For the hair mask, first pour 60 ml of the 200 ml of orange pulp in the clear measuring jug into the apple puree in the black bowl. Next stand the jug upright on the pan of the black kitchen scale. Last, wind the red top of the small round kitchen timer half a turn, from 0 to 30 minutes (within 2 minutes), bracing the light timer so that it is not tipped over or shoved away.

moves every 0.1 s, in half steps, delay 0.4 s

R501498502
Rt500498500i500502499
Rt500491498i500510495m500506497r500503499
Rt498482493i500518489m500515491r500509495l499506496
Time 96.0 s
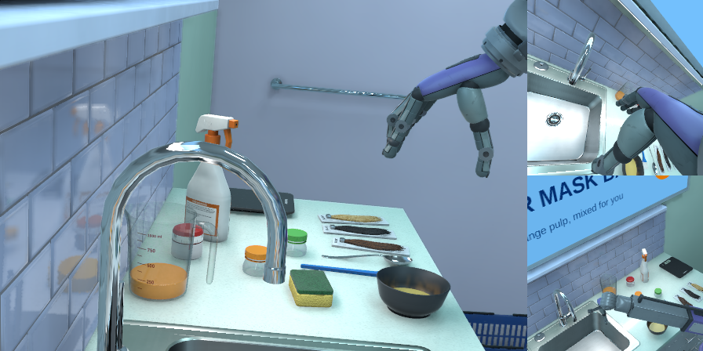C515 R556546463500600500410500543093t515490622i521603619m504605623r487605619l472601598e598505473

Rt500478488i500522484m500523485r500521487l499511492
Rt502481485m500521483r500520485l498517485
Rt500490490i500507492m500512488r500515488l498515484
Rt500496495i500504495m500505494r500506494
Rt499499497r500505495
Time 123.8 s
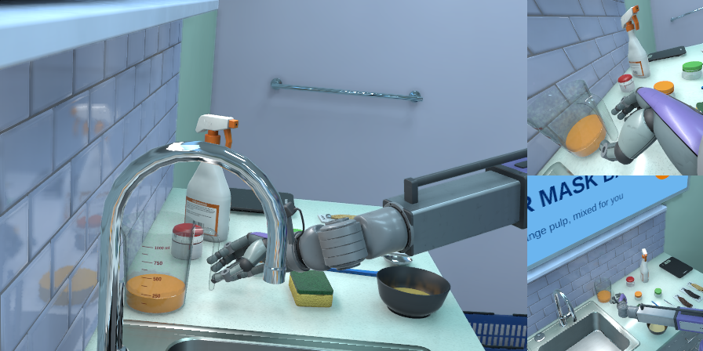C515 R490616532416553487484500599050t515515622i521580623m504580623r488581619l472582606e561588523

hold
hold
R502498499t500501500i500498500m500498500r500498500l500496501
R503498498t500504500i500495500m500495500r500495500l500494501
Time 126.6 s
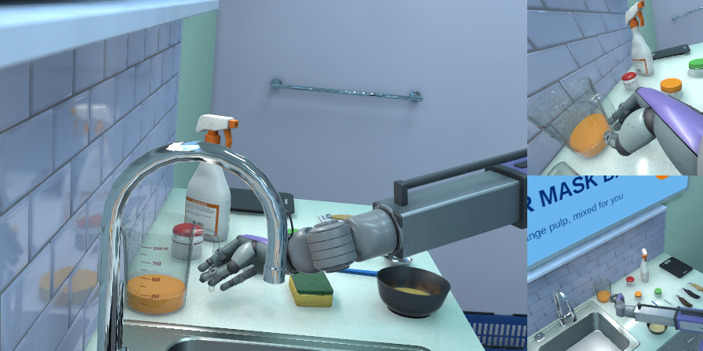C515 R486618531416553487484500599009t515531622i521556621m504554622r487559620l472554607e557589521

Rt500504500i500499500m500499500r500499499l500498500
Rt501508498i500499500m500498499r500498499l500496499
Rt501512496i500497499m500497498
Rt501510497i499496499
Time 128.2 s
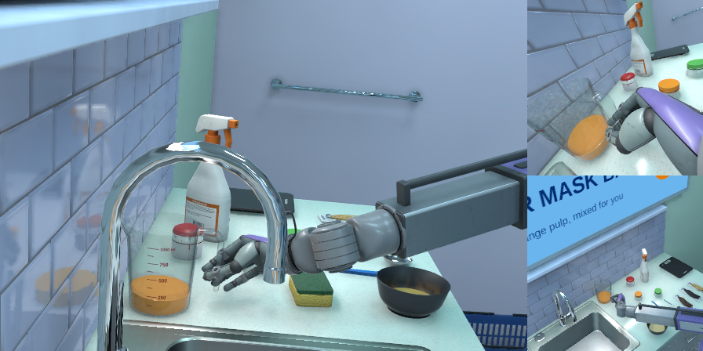C515 R487618531416553487484500599001t515537621i521553620m504553623r487559620l472551606e558589522

R537498512
R537498512
R535498513
R534498511499502498500
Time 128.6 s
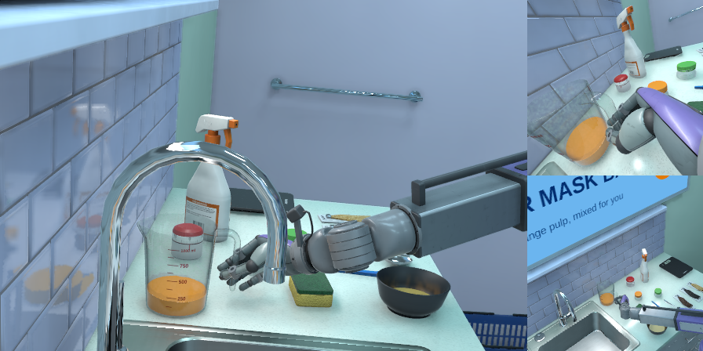C515 R495618534416553487485500599001t515537621i521554621m505552622r487559620l472551606e564589524

R530498510t501509497i500495498m500498499r501495498
R522498508
R512498506
hold
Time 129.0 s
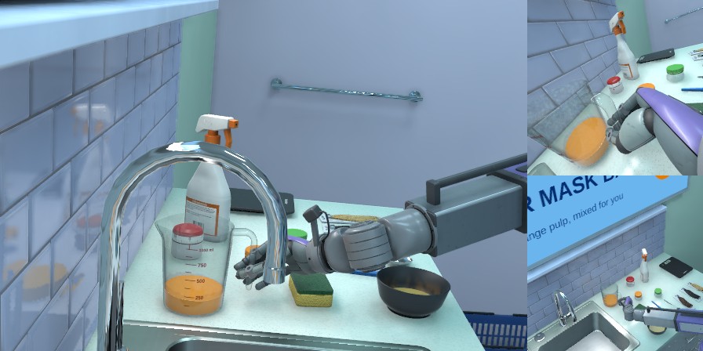C515 R502618536416553488486500599001t515537621i521554621m505552622r487559620l472551606e571589526

hold
hold
R506498488500504500500
R510498474498506501500
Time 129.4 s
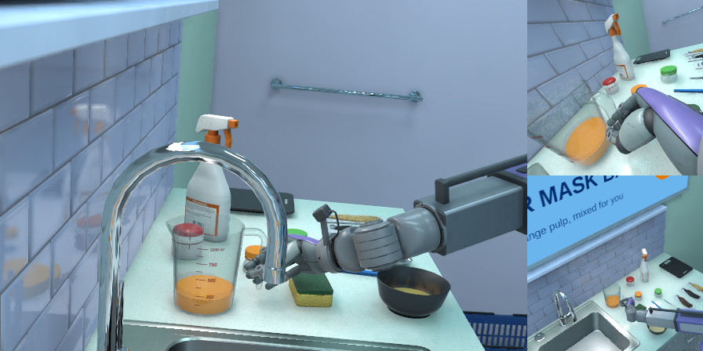C515 R505618537416553489487500599000t515537621i521552620m505552622r488559619l472551606e575588527

R513496462498508501500
R517496459500510500500
R515498458500510500500t500508498i499498500m500498500
R515498458500510500500
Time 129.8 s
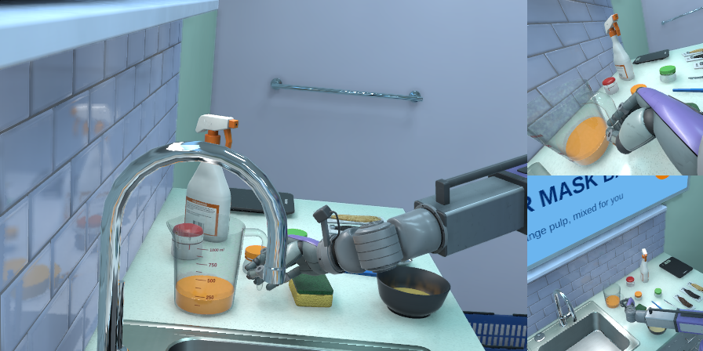C515 R506618536416553490488500599000t515537621i521552620m505552622r488559619l472551606e575588526

R513496457498510501500
R513498457498510501500t500509497i500496499
R513498457498510501500m499500500r500496499
R513498457500510500500
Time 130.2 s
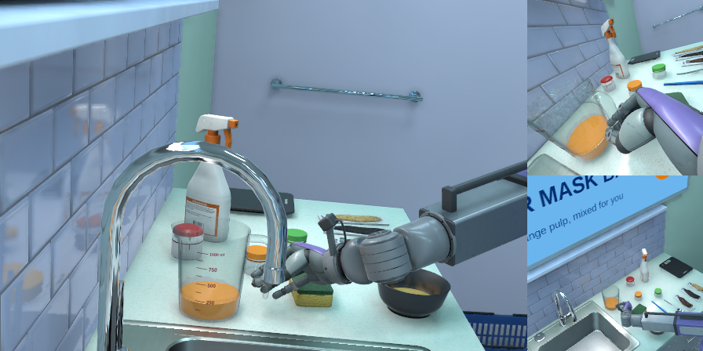C515 R508618529415553495494500600000t515537621i521552620m505552622r488559619l472551606e575588517

R512496463500508500500m500499499
R510498470500508500500t500509497i500496498m500497499r501495498l501499500
R507498482t500508498
hold
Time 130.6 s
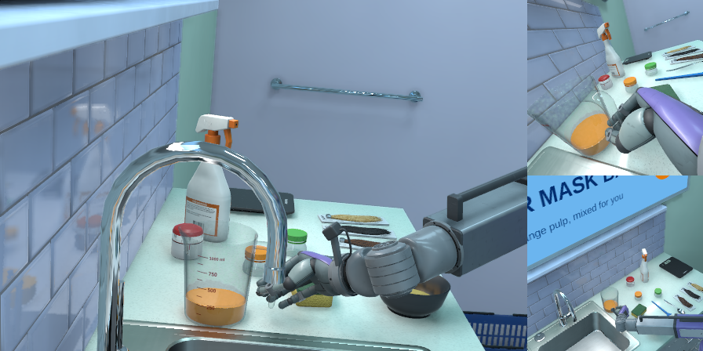C515 R511618519415553502502500600000t515537621i521552620m504551622r487559619l472551606e575589506

Rt502509497r500500501l500499500
Rr499500500
Rr500499500
Rt501507497r500497499
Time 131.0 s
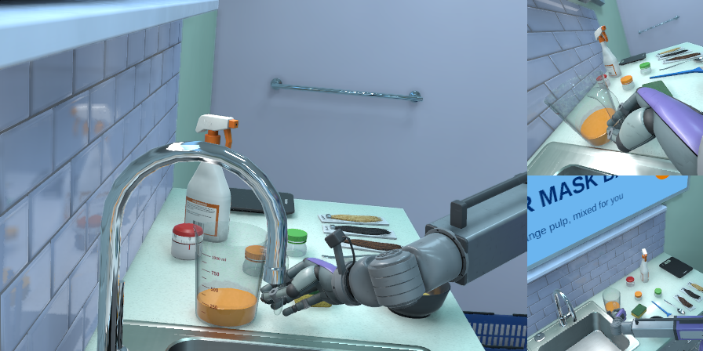C515 R512618514415553506506499600000t515540620i521551620m504549621r488557619l472551606e574589498

Rt501503499i499498500m501500500r501499500
Rt501500500i499500500m500501500r500499500
R500498503i500499500
hold
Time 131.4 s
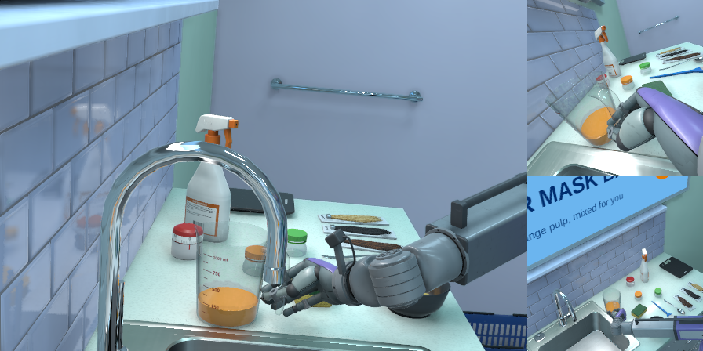C515 R512618514415553506506500600000t515542620i521552620m504550622r487558619l472550606e575589498

Rt500503499r500499500
Rt500504499i500498499m500499500
Rt501505498i500497499r500498499
Rt501502499i500499500r500499500
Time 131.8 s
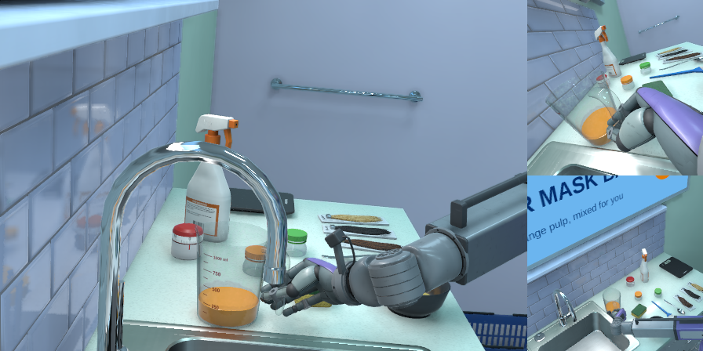C515 R512618514415553506506500600000t515540621i521553620m504550622r487558620l472550606e574589498

Rt500499500i500501500m500501500r500501500
Rl500501500
Rt500499500i500501500m500502500
Rt500498500i500501500m500502500r500502500l500502500
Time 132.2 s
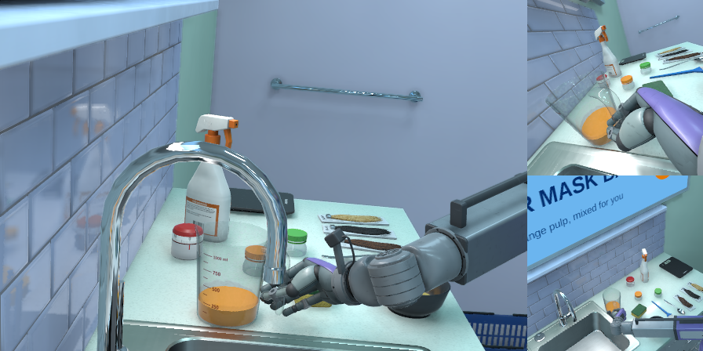C515 R512618514415553506506500600000t515541620i521552620m504550622r487557619l472550606e574589499

Ri500502500m500502500r500502500
Rt500495500i500505501m500506500r500505500l499505501
Rt500491501i500511502m500510500r500508500l500509501
Rt500487501i500513502m500513501l500517501
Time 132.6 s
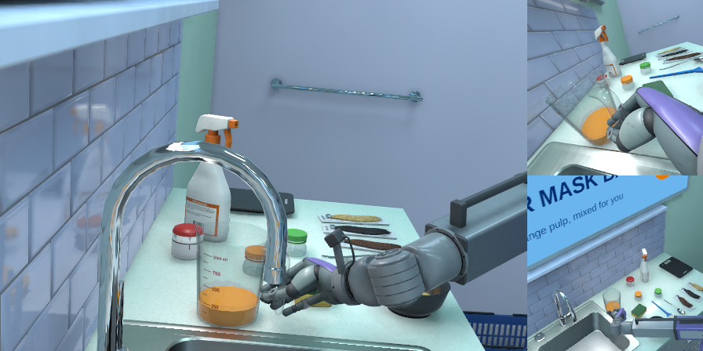C515 R512618514415553506506500600000t515540621i521553621m504551622r487558620l472550606e574589499

Rt500486501i500513501m500514501r500508500
Rt500487501i499515501m500513501r500509500l500515500
Rt500488500i499518499m500513500r500513500l500512499
Rt500489500i499519499m500511500r500511500l501512499
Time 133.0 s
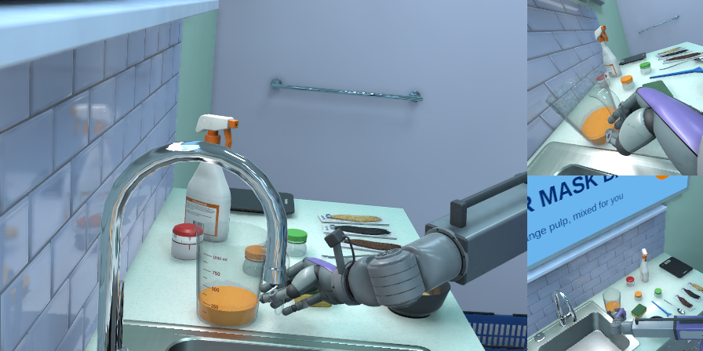C515 R512618514415553506506500600008t515535621i521558622m504557622r487563620l472555607e574589499

Rt500493500i500514499l501509498
Rt500498500i500508499
Ri501497501
Ri501492501
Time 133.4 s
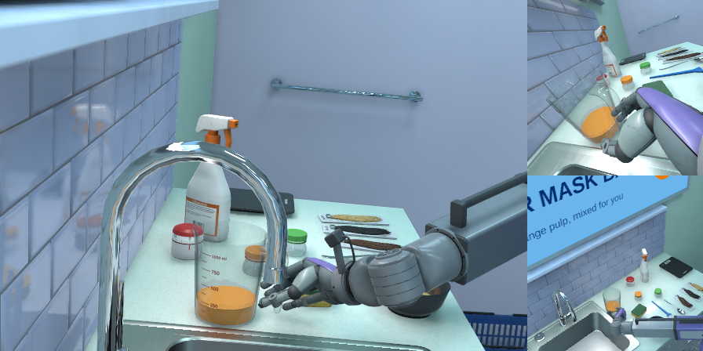C515 R512618514415553506506500600045t515517622i520580623m504576623r487577620l472576608e574589499

hold
hold
Ri500497500
R508496501t500498500i500501500m500503500r500503500l500502499
